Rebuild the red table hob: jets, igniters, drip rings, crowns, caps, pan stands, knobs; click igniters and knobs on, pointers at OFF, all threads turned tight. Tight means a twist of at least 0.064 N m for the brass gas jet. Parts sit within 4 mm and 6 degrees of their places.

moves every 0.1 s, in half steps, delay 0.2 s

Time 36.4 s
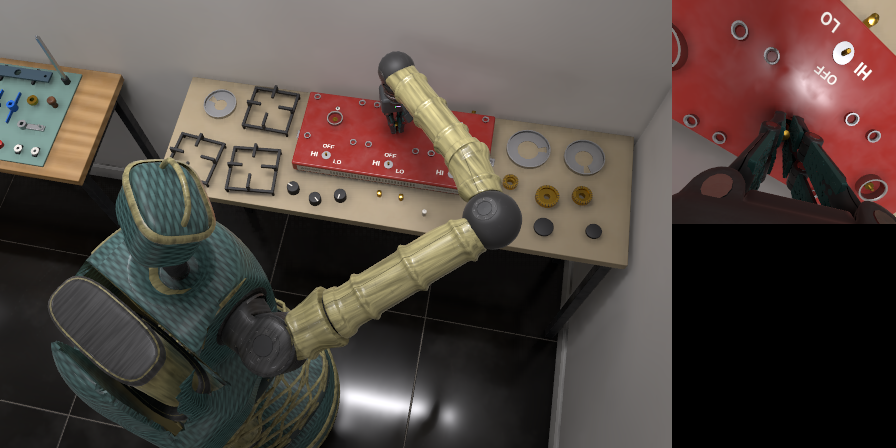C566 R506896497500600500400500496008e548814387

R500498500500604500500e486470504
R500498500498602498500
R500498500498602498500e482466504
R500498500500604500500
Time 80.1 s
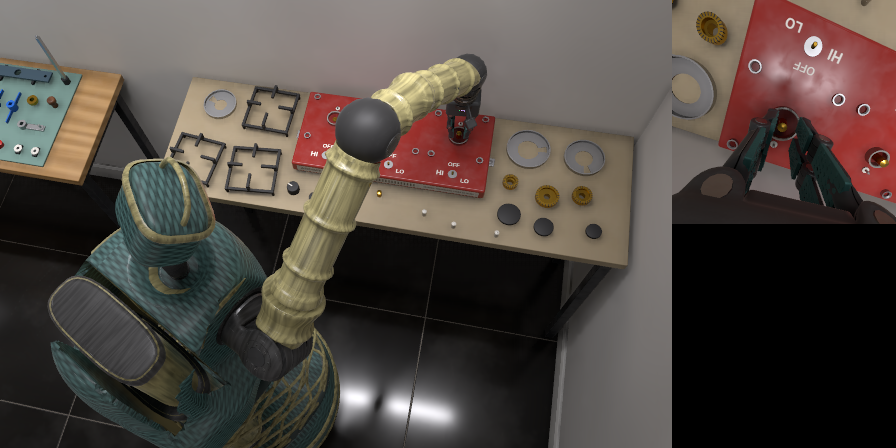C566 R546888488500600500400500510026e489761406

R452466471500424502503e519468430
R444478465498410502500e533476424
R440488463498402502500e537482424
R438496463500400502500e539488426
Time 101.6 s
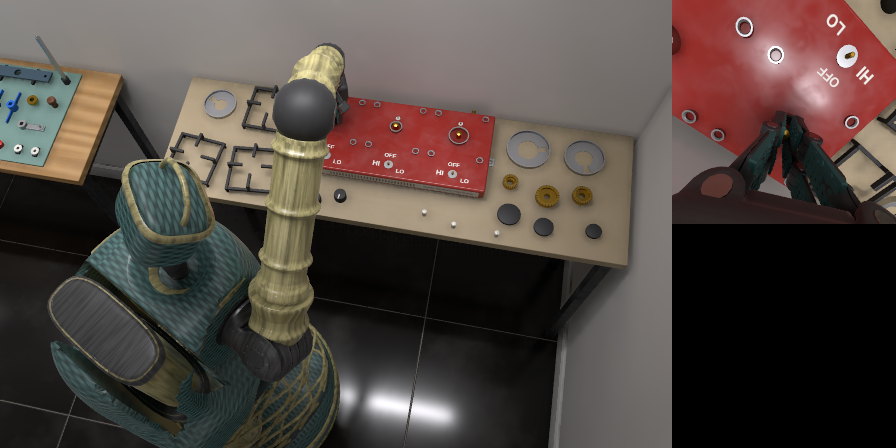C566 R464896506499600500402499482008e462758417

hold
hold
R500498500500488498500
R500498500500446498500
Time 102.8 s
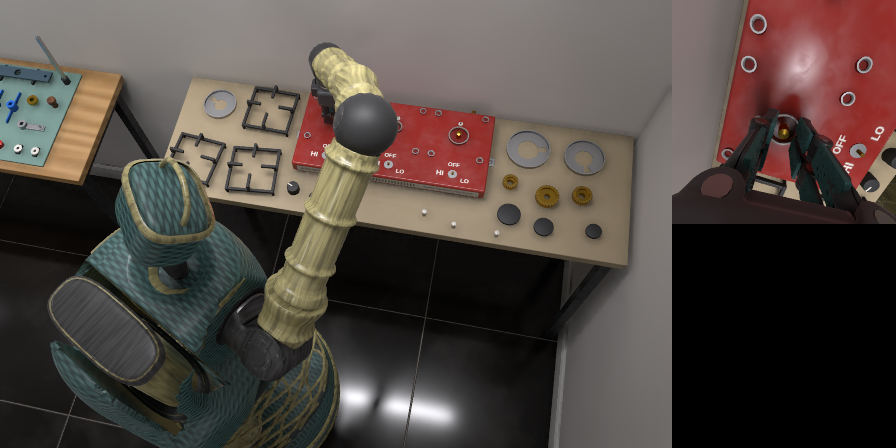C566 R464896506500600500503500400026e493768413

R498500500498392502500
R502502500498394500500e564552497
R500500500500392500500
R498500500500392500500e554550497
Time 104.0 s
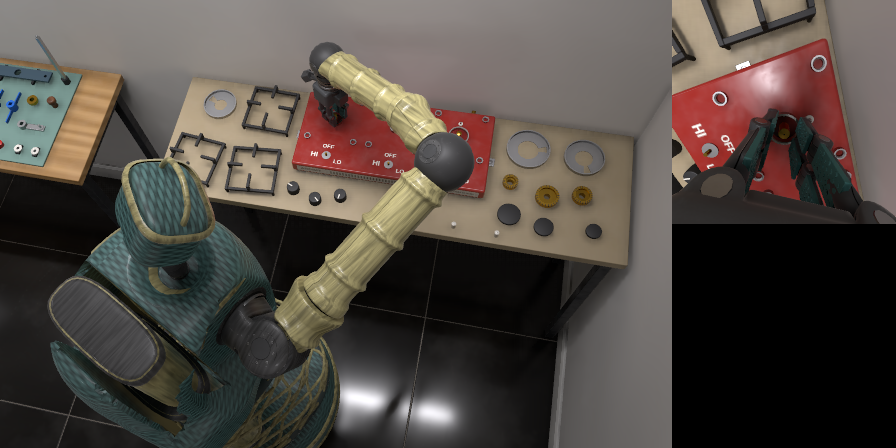C566 R465896506500600500559500581026e527801411

R500498500500398500500
R500502500500398500500e520540502
R498500500500398500500
R498500500500396500500e516534500
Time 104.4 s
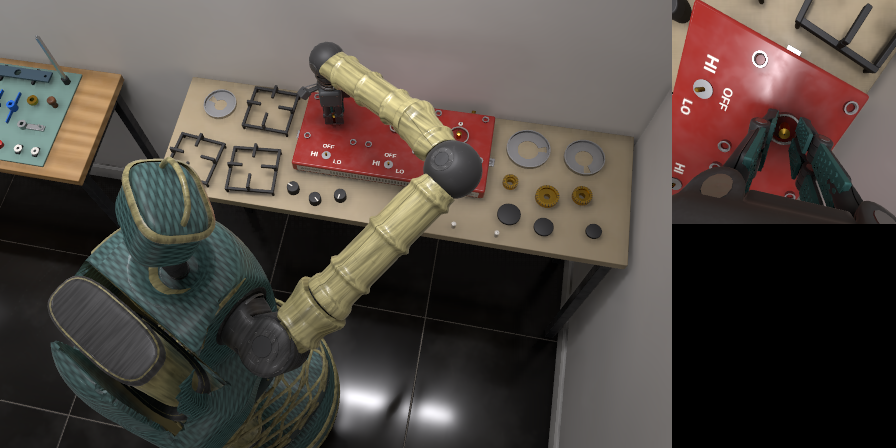C566 R465895506500600500484500599026e531809411

R500500500500396500500e516538502
R500500500500398502500
R500500500500398502500e514534500
R498498500500398500500
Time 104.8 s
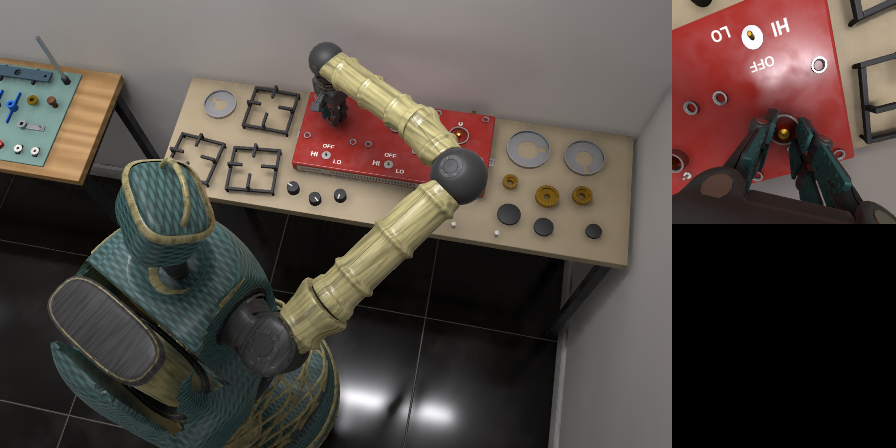C566 R465896506500600500419500558026e535816411

R500502500500396500500e510530502
R498500500500396500500e510532502
R500502500500396500500
R500500500500418500482e506518500
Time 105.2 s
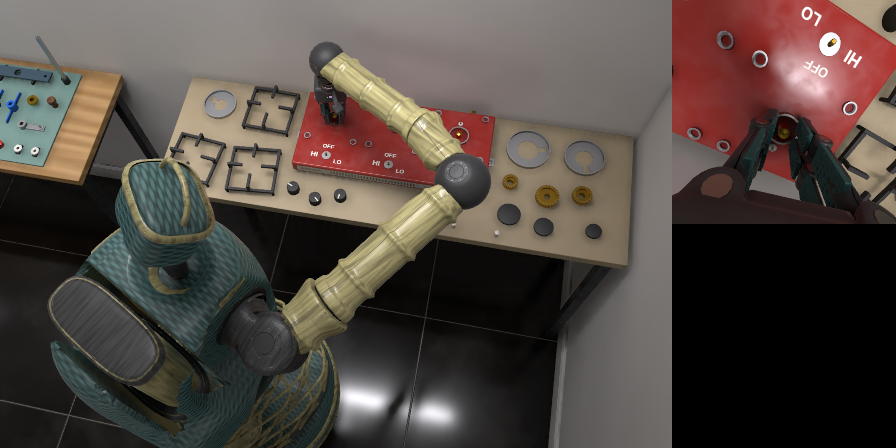C566 R465895506500600500402500483026e537823412

R498498500500460500500
hold
hold
R500500500500520500500
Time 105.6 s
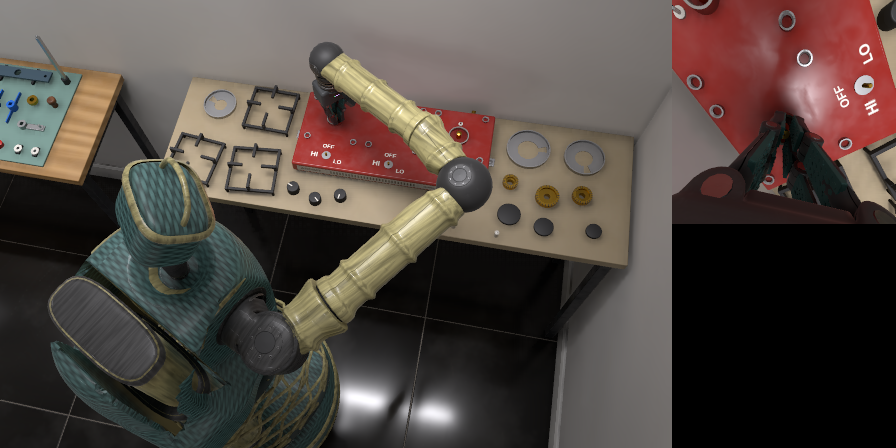C566 R465895506500600500415500447009e538826412

R500500500500560500500e496488500
R498500500500592500500
R498500500500602500500e492474498
R498500500500602500500e492478500
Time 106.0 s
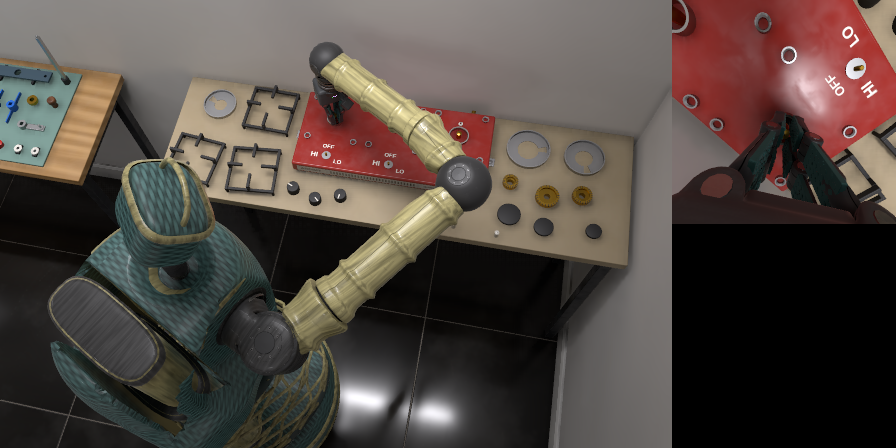C566 R465895506500600500401500485008e537823412

R498500500500602500500
R498500500500602498500e488468500
R498500500498602498500
R500500500500602500500e488470498
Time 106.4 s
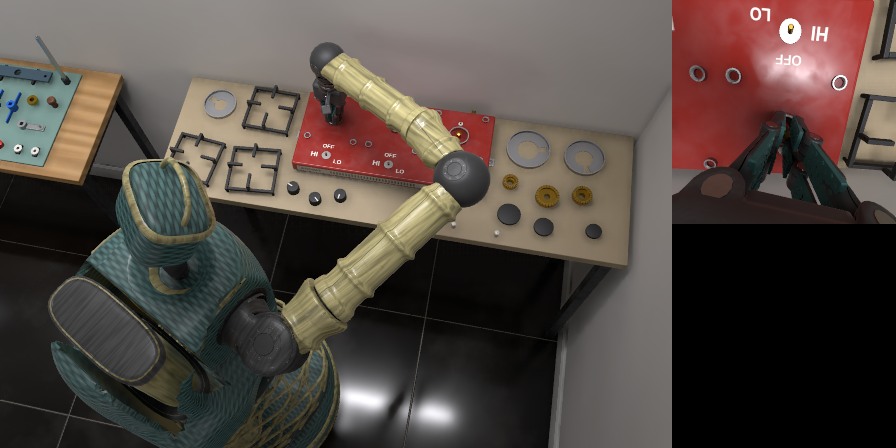C566 R465896506500600500420500559008e535816411

R500500500500600500500
R500500500500602500500e484468500
R498500500500602500500
R498500500500602500500e480466502
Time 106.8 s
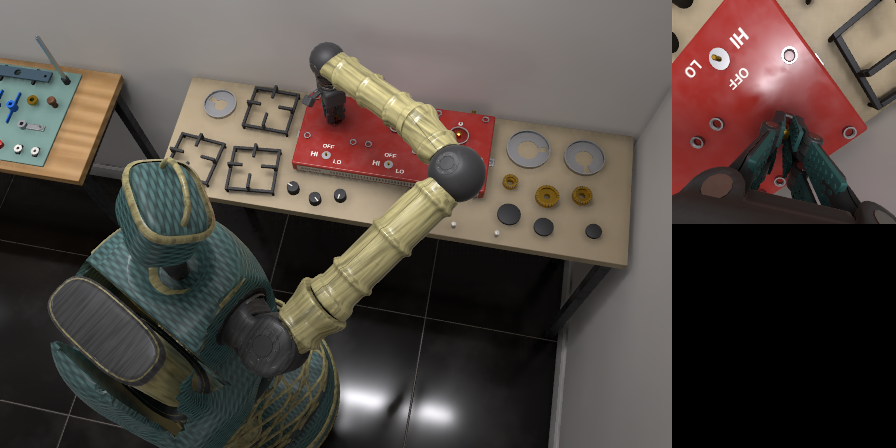C566 R465896506500600500485500599008e532809411

R498500500498602498500
R498500500498604500500e476462502
R498500500500606500500e476462500
R498500500500606498500e472458500
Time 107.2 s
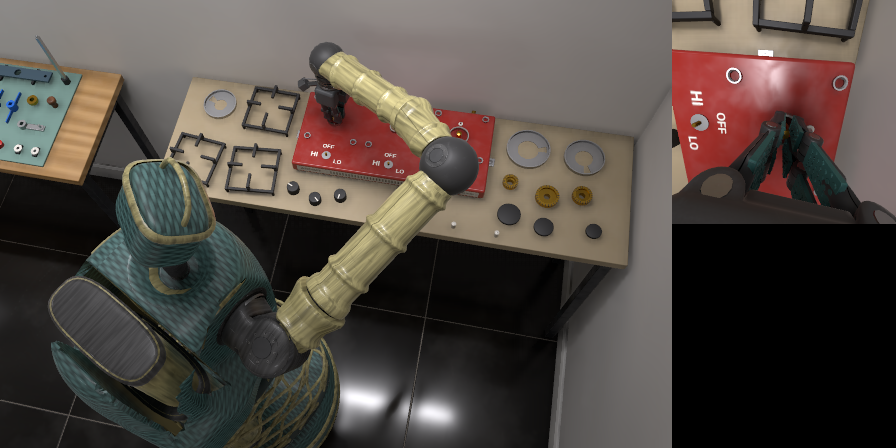C566 R464896506500600500560500580008e527801411

R498500500500606498500
R500500500500606500500e464454502
R500498500500608500500e464456502
R500498500500610500500
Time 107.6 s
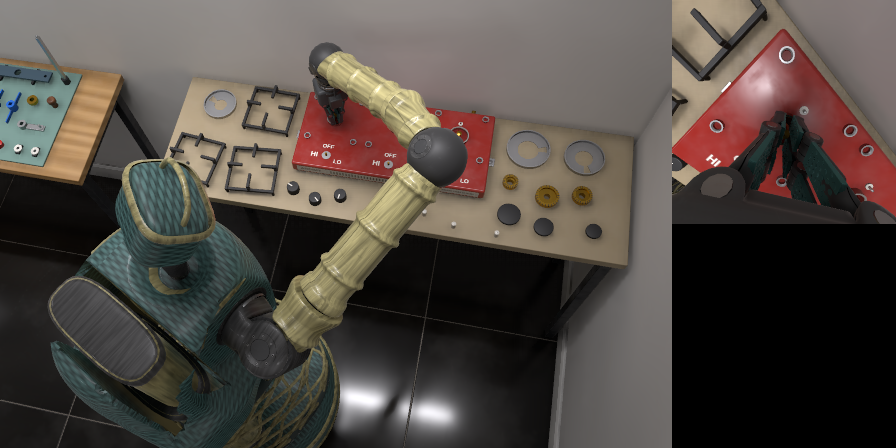C566 R464896506500600500599500512008e520791411

R500498500500610500500e450448503
R498498500498612498500e446450505
R500498500498612498500
R500498500500612498500e432448505
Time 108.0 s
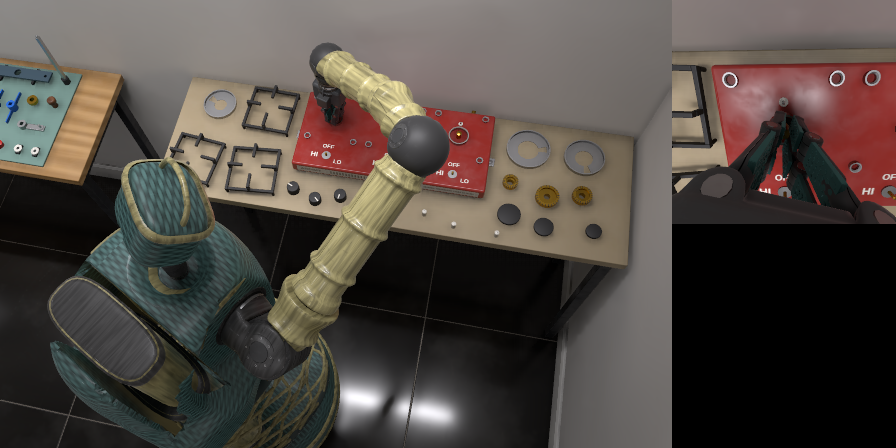C566 R464896506500600500574500433008e509780412

R500498500500612498500
R500498500500612500500e424452507
R500498500500612498500e422456507
R500498500500612498500
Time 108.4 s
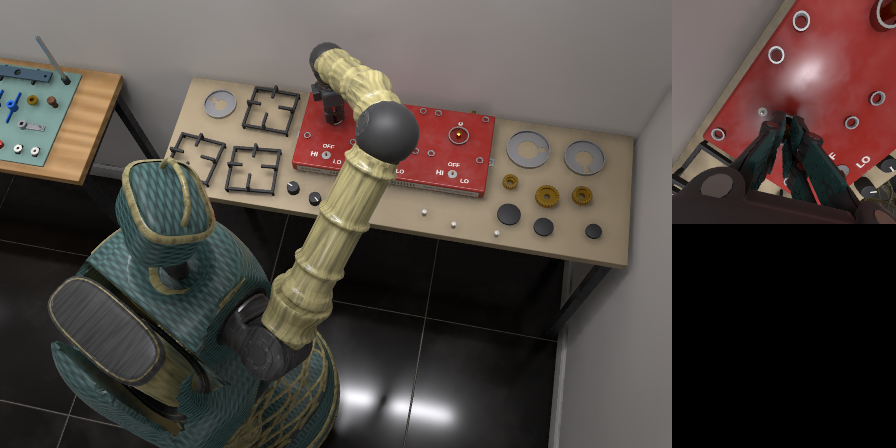C566 R464896506499600500497500400008e494769413

R500498500500610498500e412462511
R500496500500590498500
R500496500500564498497
R500496500500554498506
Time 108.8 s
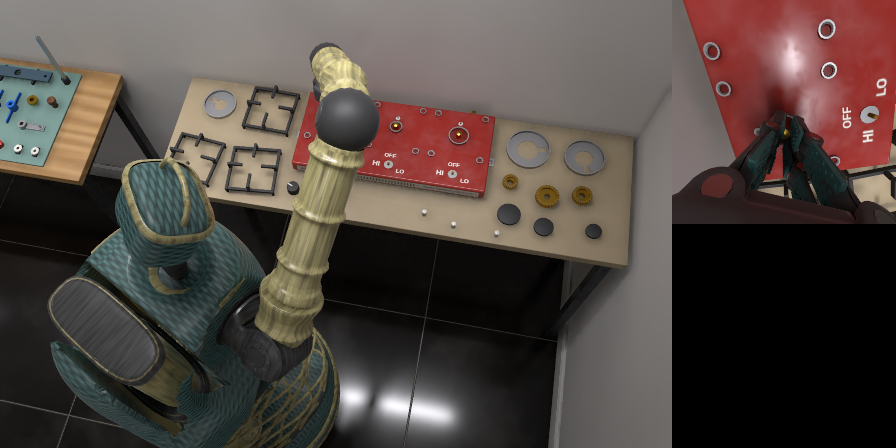C566 R464896506499600500427500432009e477762415

R500498500500550500500e462490506
R500498500500532500500
hold
hold
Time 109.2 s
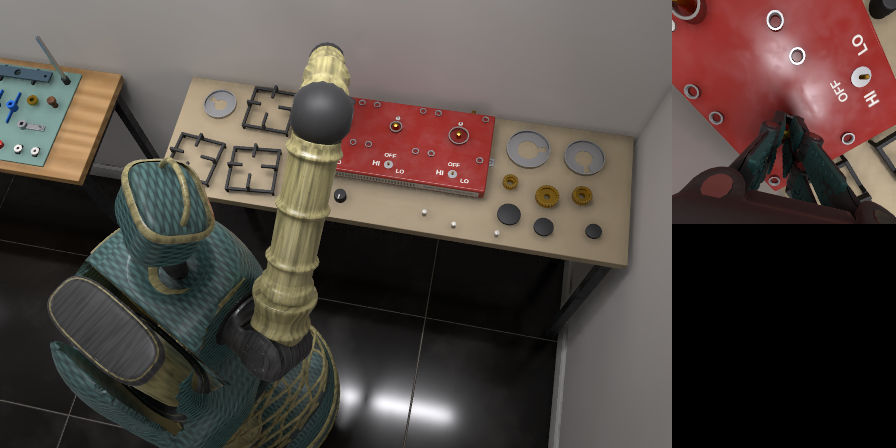C566 R464896506499600500408499460008e468759416

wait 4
R500496500
hold
hold
R500496500500514500500
R500496500500528500500
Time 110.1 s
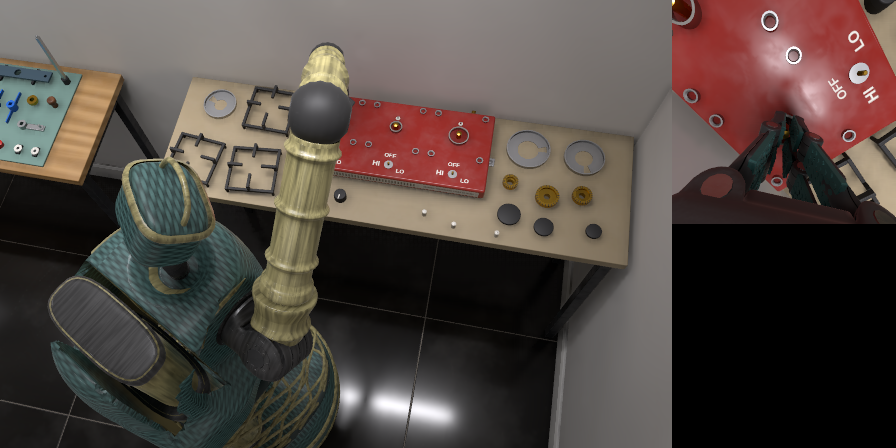C566 R464896506500600500408500461008e468759416

R500496500500520498500
hold
hold
R500496500500516500500e478494502
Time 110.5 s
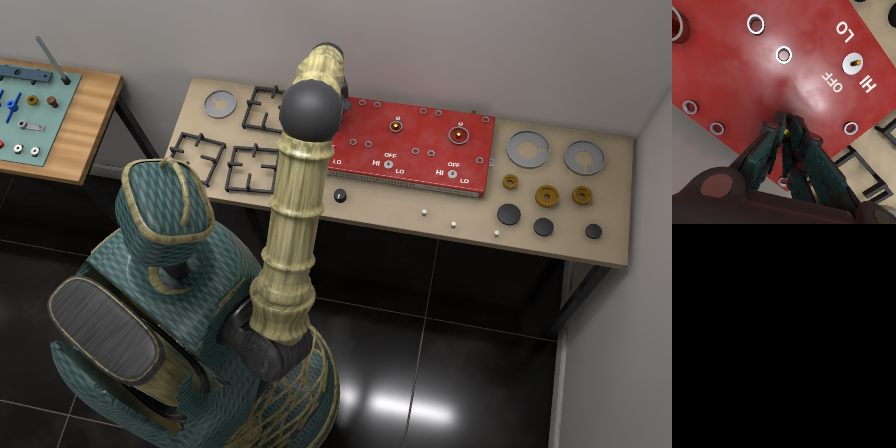C566 R464896506500600500404500473008e464759417

R500496500500528500500e454492505
R500496500500520498500
hold
hold
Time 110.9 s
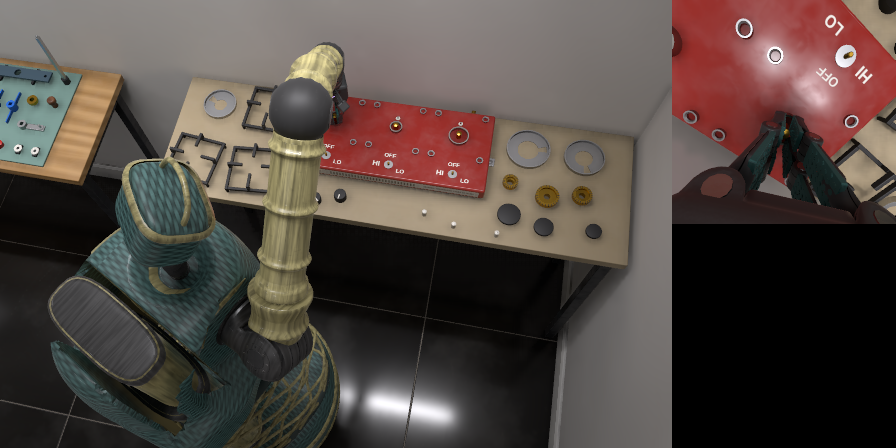C566 R464896506500600500401500485008e458758418

R502496500500500500517
hold
hold
hold
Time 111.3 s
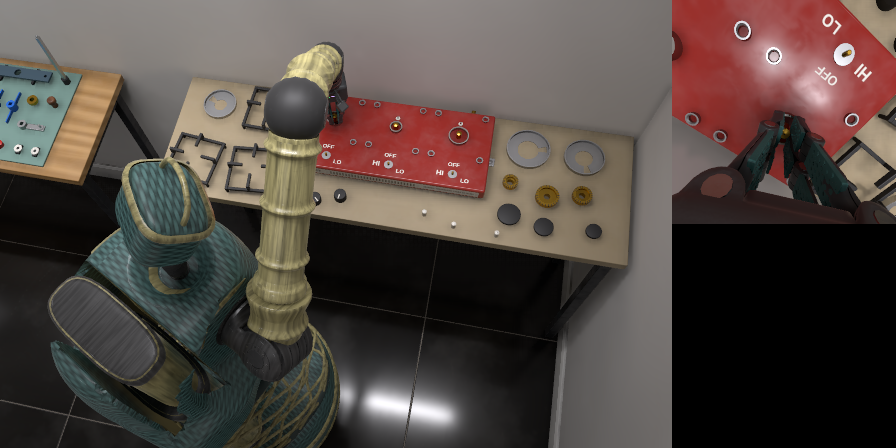C566 R464895507500600500401500485026e458758418

R498500500500494500500
R498500500500460500500
R500500498500424502500
R500502498500406502500e582516487
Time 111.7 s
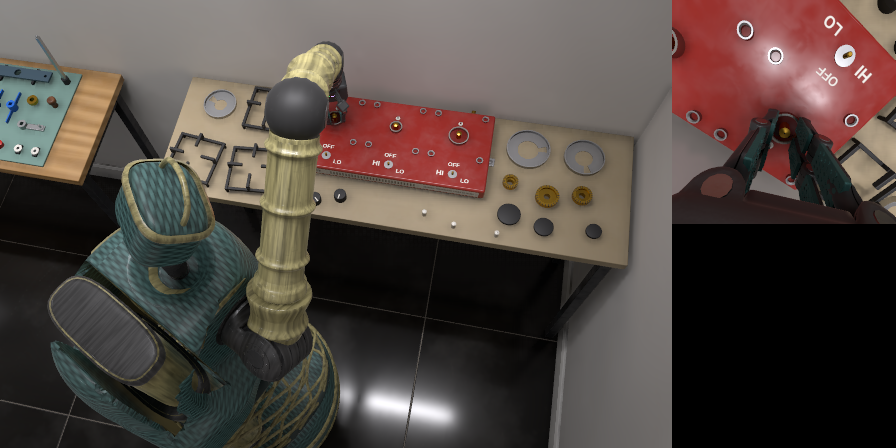C566 R464895507500600500404500473025e461758417

R500502500500404500500
R500500500500404500500e580524489
R498500500500404500500
R500502500500406500500e578532491
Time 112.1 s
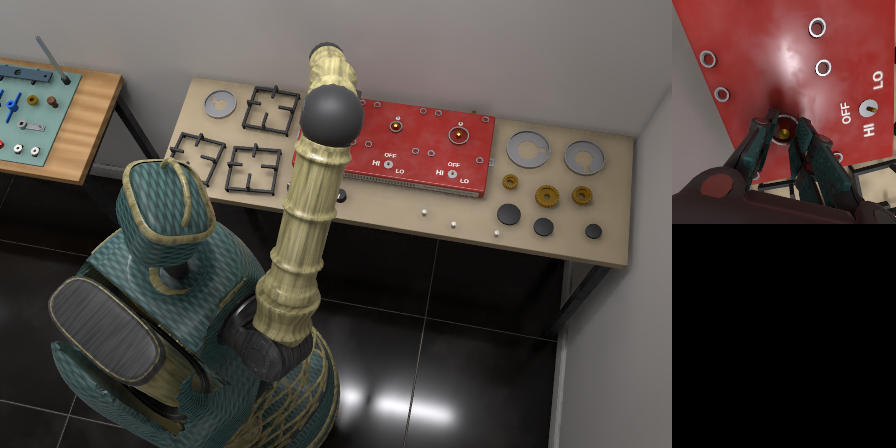C566 R464895506500600500447500415025e478762415

R500500500500406500500
R500500500498404502500e574538493
R498500500498410500482
R500502500500446500500e538524496
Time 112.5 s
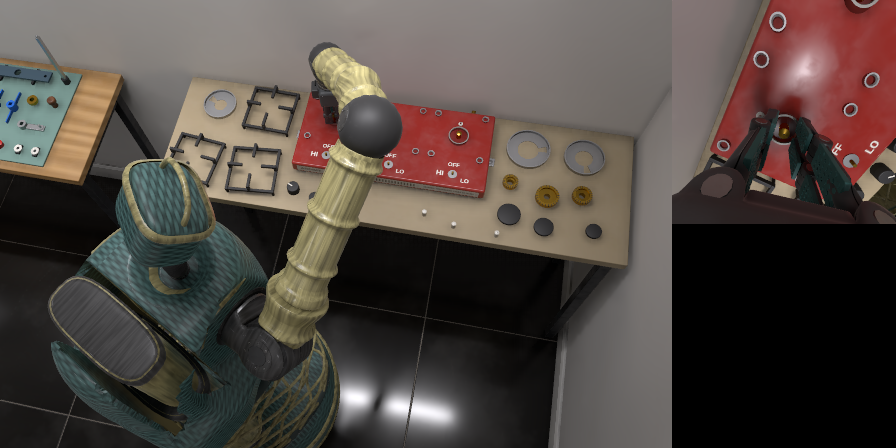C566 R464895506500600500518500402025e494769413

hold
R498498500500498500500
R500498500500506500500
R500498500500542500500
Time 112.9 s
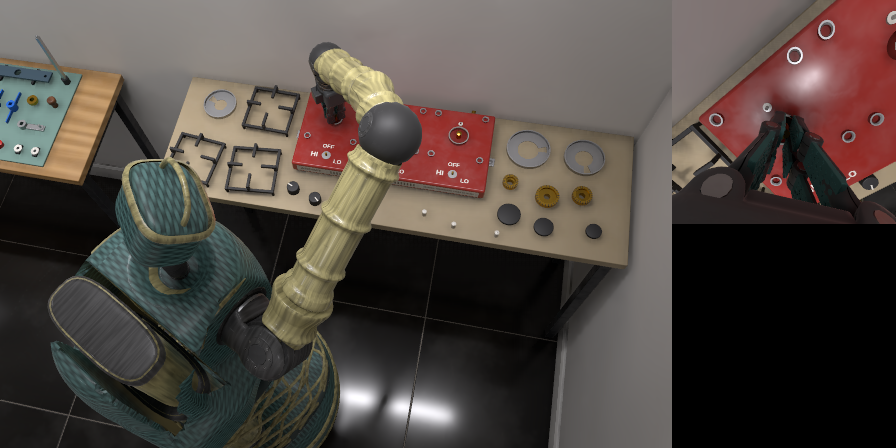C566 R464896506500600500541500409008e499772413

R500498500500578500497e448468505
R500498500500594500505
R500498500500596498500e428464507
R500498500500598498500
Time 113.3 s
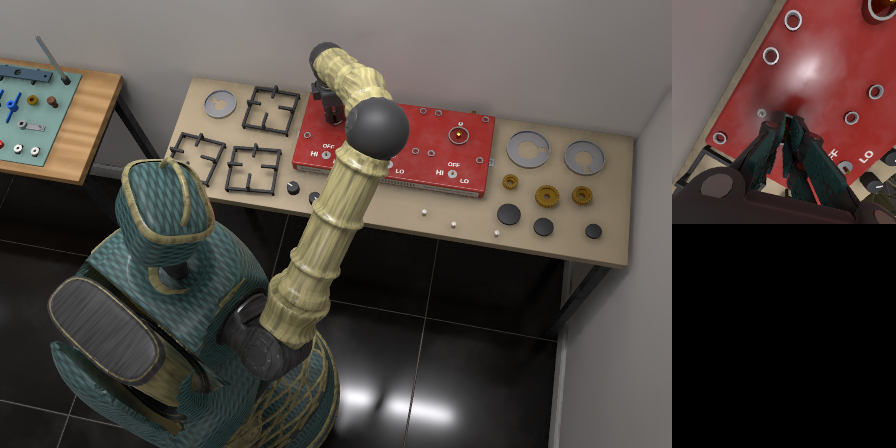C566 R464896506499600500494500400008e490767414

R500498500500594498500
R500498500500578498500e436478507
R500498500500560498500
R500498500500554500500
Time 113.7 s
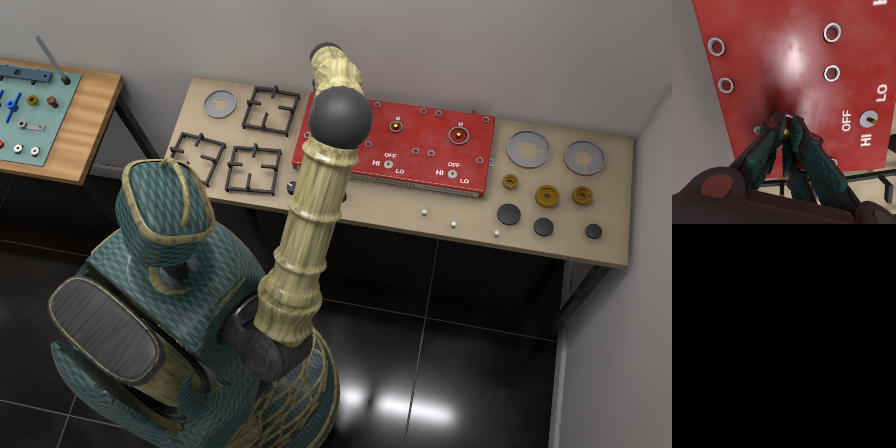C566 R464896506500600500432500426008e475761416

R500498500500550500500
R500498500500530498500
hold
hold
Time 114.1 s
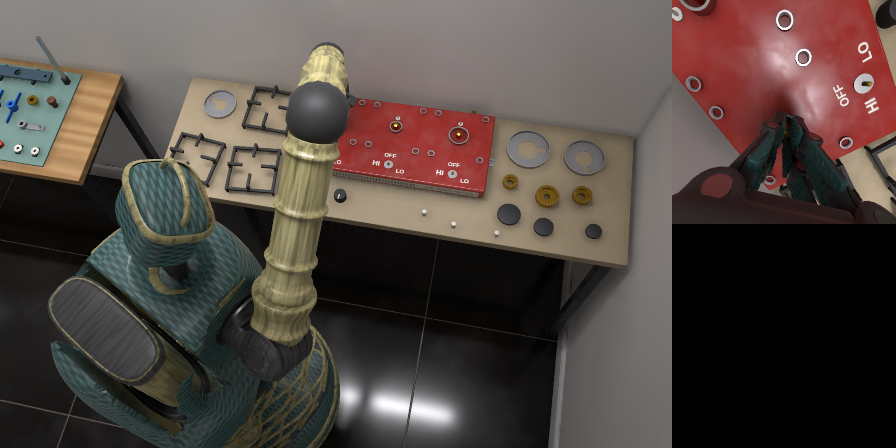C566 R464896506500600500412500453008e466759417

R500498500500500500518
hold
hold
hold
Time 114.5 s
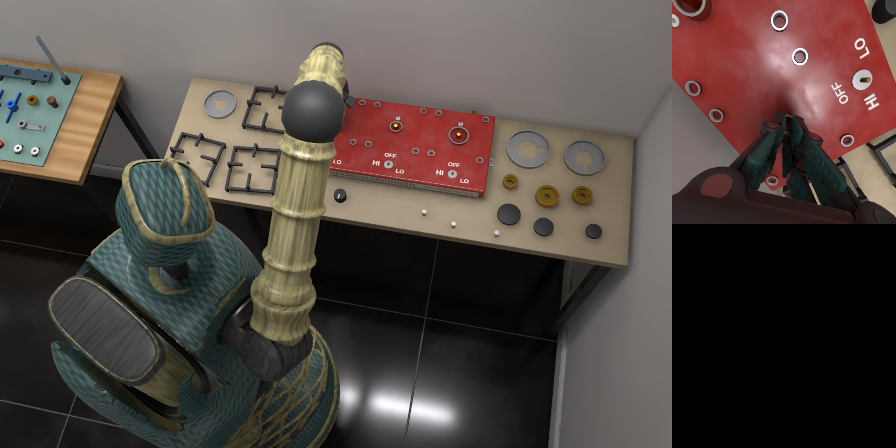C566 R464896506500600500412500453022e466759417

hold
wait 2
R502492498500498500500
R504484494500494500500
R512476486500486500500e524488476
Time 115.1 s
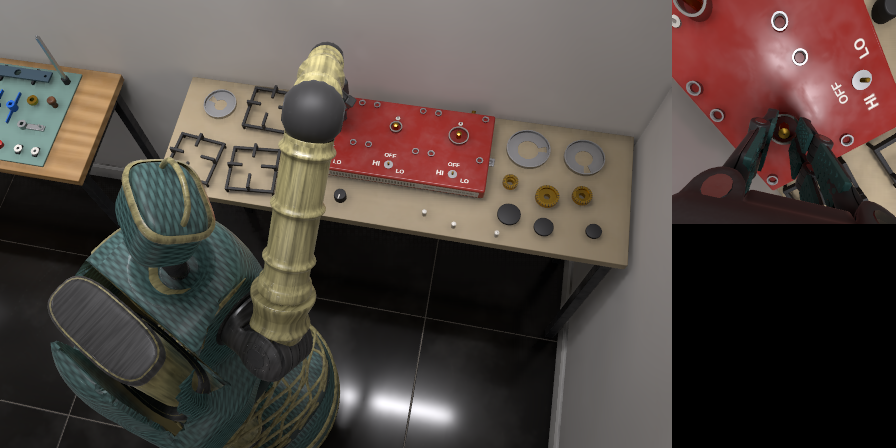C566 R464895506500600500412500453026e466759416

R518474476500478500500e538486466
R530472462500464500500
R543472449500450500504
R553476435500438502500e589492427
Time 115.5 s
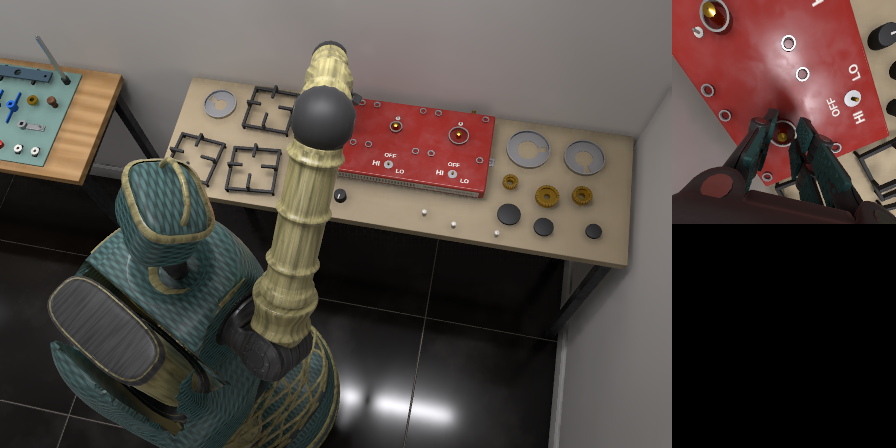C566 R469890501500600500422500438026e473755409

R563482425498428502505e605500417
R569488419498420500500e609508409
R571494413498416500500e611518403
R571500411498414500500e611528399
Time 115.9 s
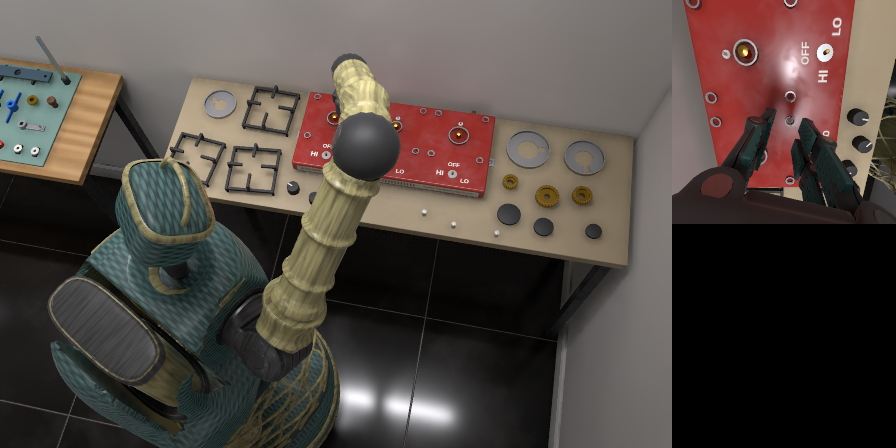C566 R482885485500600500466500406032e495755390

R573504413500414500503e607536397
R573508413500414500500e601544393
R573510411498414500500e593552393
R571516413498416500500e585558395
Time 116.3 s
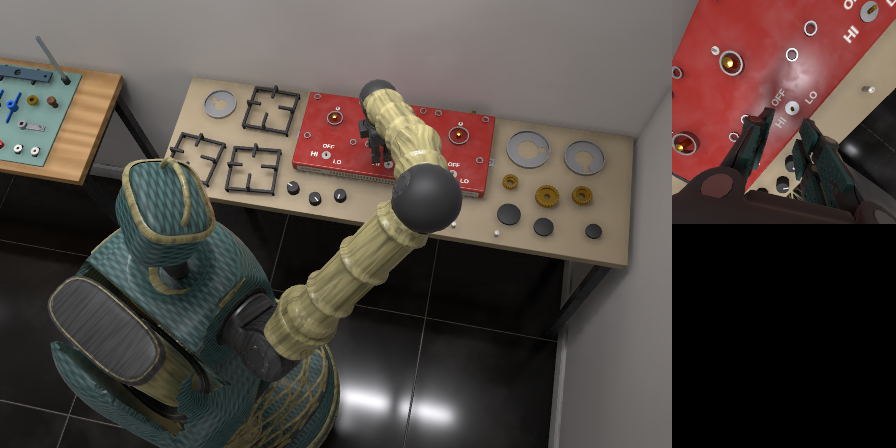C566 R498886466499600501531501405035e519762367

R567520417498420498500e575560399
R561526427498428498500e563560411
R553528437498436500500
R543528449498448500500
